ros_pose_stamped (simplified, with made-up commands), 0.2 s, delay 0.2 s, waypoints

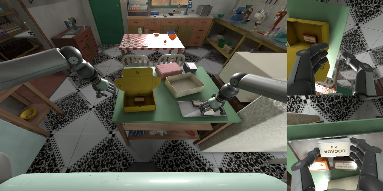R 522 -490 38, 4 -1 -100, -1 100 -1, 80, tips 0 -51 145, 23 47 147, 0 47 147, -23 47 146. L 569 230 175, 20 -19 -96, -8 97 -21, 40, tips 0 30 145, 23 -28 147, 0 -28 147, -23 -27 147. Base. Head 0 49. Camera 134 -1 660, 66 0 -75, 0 -100 0
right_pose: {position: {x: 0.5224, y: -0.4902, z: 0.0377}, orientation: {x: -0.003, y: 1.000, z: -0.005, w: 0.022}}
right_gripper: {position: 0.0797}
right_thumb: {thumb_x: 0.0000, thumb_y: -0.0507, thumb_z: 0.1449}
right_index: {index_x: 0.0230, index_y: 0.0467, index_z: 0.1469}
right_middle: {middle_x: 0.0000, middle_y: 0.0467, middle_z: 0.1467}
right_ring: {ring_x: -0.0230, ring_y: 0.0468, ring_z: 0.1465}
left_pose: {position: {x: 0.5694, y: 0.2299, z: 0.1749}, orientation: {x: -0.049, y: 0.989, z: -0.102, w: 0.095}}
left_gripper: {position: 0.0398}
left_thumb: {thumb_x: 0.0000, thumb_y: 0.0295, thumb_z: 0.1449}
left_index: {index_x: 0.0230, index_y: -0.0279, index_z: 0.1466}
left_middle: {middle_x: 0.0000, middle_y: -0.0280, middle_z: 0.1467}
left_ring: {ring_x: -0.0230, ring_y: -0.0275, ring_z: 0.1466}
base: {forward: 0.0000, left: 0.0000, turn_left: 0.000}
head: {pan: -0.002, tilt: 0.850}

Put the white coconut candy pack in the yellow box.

right_pose: {position: {x: 0.5343, y: -0.3859, z: 0.0934}, orientation: {x: 0.002, y: 1.000, z: -0.005, w: 0.023}}
right_gripper: {position: 0.0654}
right_thumb: {thumb_x: 0.0000, thumb_y: -0.0398, thumb_z: 0.1449}
right_index: {index_x: 0.0230, index_y: 0.0417, index_z: 0.1470}
right_middle: {middle_x: 0.0000, middle_y: 0.0404, middle_z: 0.1466}
right_ring: {ring_x: -0.0230, ring_y: 0.0402, ring_z: 0.1464}
left_pose: {position: {x: 0.5687, y: 0.2298, z: 0.1755}, orientation: {x: -0.048, y: 0.989, z: -0.101, w: 0.097}}
left_gripper: {position: 0.0405}
left_thumb: {thumb_x: 0.0000, thumb_y: 0.0300, thumb_z: 0.1448}
left_index: {index_x: 0.0230, index_y: -0.0280, index_z: 0.1466}
left_middle: {middle_x: 0.0000, middle_y: -0.0292, middle_z: 0.1468}
left_ring: {ring_x: -0.0230, ring_y: -0.0278, ring_z: 0.1466}
base: {forward: 0.0000, left: 0.0001, turn_left: 0.001}
head: {pan: 0.000, tilt: 0.849}
